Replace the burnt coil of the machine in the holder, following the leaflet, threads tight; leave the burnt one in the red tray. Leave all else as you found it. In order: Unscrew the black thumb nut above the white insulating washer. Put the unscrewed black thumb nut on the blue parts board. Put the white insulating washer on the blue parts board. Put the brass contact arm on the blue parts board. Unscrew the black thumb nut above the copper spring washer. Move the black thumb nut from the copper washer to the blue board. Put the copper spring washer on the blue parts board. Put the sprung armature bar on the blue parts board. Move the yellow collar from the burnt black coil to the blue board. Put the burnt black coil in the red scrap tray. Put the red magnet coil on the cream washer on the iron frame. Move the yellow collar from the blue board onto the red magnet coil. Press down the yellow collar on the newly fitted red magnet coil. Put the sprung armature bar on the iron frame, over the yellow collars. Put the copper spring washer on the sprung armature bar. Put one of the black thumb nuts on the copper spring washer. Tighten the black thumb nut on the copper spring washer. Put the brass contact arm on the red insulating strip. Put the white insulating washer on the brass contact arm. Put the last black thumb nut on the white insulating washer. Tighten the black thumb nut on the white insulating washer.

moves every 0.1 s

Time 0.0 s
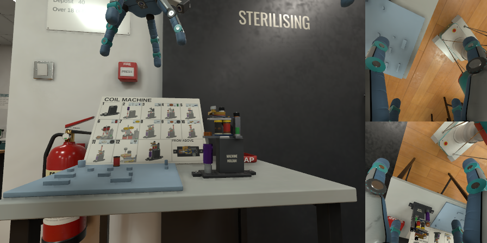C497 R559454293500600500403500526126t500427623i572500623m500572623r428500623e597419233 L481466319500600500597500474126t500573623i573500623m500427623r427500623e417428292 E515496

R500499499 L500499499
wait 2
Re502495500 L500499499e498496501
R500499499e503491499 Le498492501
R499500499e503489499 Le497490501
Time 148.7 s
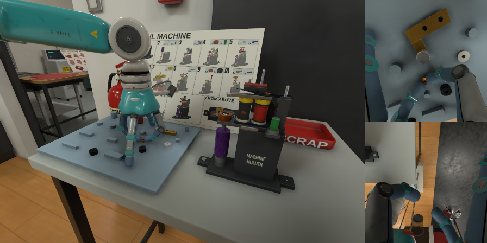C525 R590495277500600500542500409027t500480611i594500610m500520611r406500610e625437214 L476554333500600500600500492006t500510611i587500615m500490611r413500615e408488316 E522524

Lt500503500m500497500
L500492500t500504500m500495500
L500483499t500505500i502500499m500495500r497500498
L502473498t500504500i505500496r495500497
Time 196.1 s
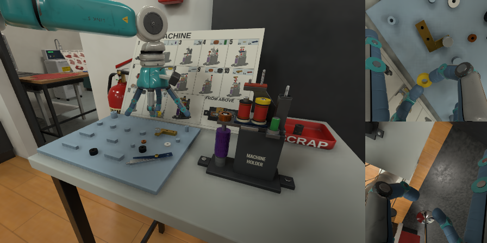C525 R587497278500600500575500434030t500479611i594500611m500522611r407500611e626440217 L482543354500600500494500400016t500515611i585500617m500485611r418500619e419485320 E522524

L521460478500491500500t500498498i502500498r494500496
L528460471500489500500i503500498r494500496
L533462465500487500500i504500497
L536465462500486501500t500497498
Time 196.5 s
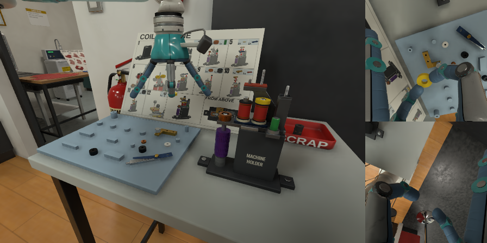C525 R587497278501600500575500434030t500479611i594500611m500522611r407500611e626440217 L495527341500600500511500401016t500515611i586500617m500485611r413500616e424477321 E522524

L537468461499486501500
L539471459499486500500m500505497
L539474458500486500500
L538479460500488500500r501500500
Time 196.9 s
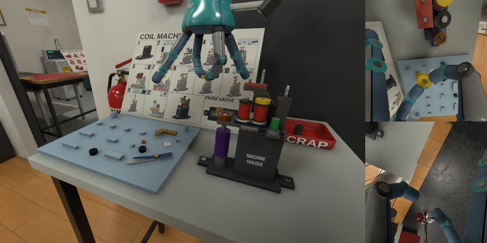C525 R587497278501600500575499434030t500479611i594500611m500522611r407500611e626440217 L510516326500600500530500404016t500515611i585500617m500485611r411500615e439471321 E522524

L535485462500490500500i502500498
L528496469500493500500t500496498r501500501
L521507477500495500500i502500499m500506497r505500503
L512513487
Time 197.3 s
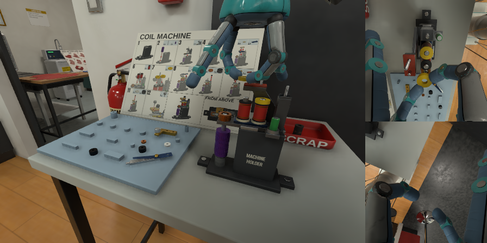C525 R587497278501600500575500434030t500479611i594500611m500522611r407500611e626440217 L524516312500600500541500409016t500515611i584500618m500485611r415500617e452470319 E522524

L504515495i502500498r503500502
L500510499m500506496r503500502
hold
L499498499500500499500
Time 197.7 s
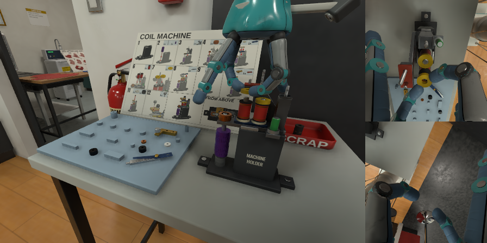C525 R587497278500600500575500434030t500479611i594500611m500522611r407500611e626440217 L524519312500600500541500409016t500515611i583500619m500485611r418500619e453472319 E522524

L499498499
hold
hold
L500499499
L500500499
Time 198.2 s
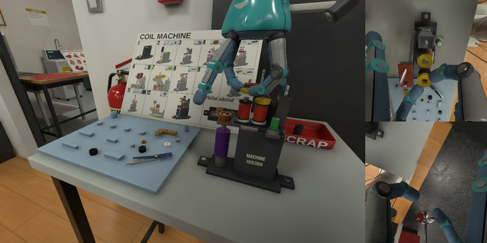C525 R587497278500600500575500434030t500479611i594500611m500522611r407500611e626440217 L524519312501600500541500409016t500515611i582500619m500485611r419500620e453472319 E522524

L499501499
L499502499
L500503499
L500503499
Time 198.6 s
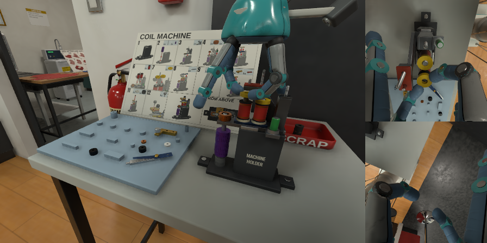C525 R587497278500600500575500434030t500479611i594500611m500522611r407500611e626440217 L524521312501600500541500409016t500515611i582500619m500485611r419500620e453473319 E522524

L500503499
L499503499
L499502499
hold
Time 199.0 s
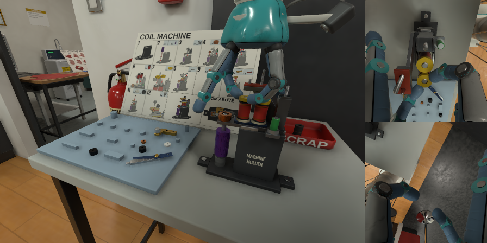C525 R587497278500600500575500434030t500479611i594500611m500522611r407500611e626440217 L524522312501600500541500409016t500515611i582500619m500485611r419500620e453474319 E522524

hold
Lt500498499i502500499m500503498
Lt500499500i501500500m500501500
Lt500501500m500499500
Lt500503500m500497500
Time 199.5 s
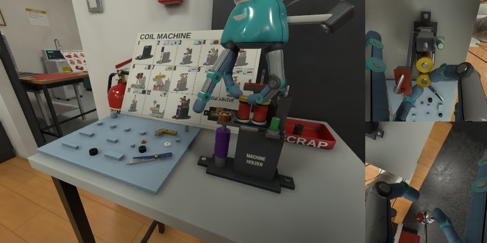C525 R587497278500600500575500434030t500479611i594500611m500522611r407500611e626440217 L524522312501600500541500409017t500515611i582500619m500485611r419500620e453474319 E522524

Lt500504500i499500500m500496500
Li499500501
Lt500502500i507500495r493500495
Li511500493r489500492
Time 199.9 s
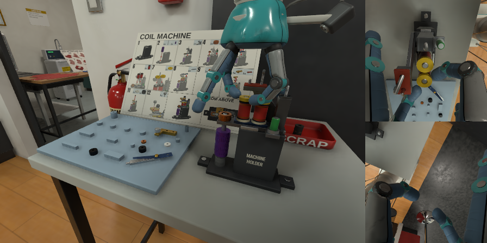C525 R587497278500600500575500434030t500479611i594500611m500522611r407500611e626440217 L524522312500600500541500409024t500519611i583500619m500482611r418500619e453474319 E522524

Li508500494r488500491
L500497499i507500494r491500493
L500495499i506500495r494500495
L501491500i508500494
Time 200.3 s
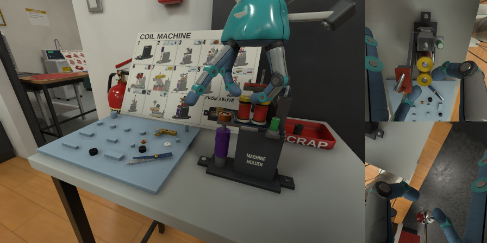C525 R587497278500600500575500434030t500479611i594500611m500522611r407500611e626440217 L524521312500600500541500409024t500519611i592500613m500481611r406500610e453474319 E522524

L501491500i506500495
hold
Lr499500499
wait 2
Lt500495500m500505500
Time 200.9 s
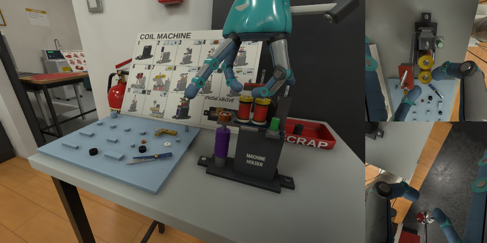C525 R587497278500600500575500434030t500479611i594500611m500522611r407500611e626440217 L524520312500600500541500409024t500519611i596500609m500481611r404500608e453473319 E522524

hold
Lt500495500m500505500
Lt500495500m500505500
Lt500499500m500501500
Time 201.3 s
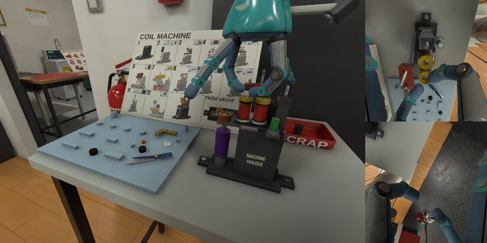C525 R587497278500600500575500434030t500479611i594500611m500522611r407500611e626440217 L524520312501600500541500409013t500513611i596500609m500486611r404500608e453473319 E522524

Lt500497497i499500501m500506496r501500501
Lt500498500i500500499m500502500r499500500
Lt500496498i499500500m500506497r501500501
Lt500493496i497500502m500510493r504500503
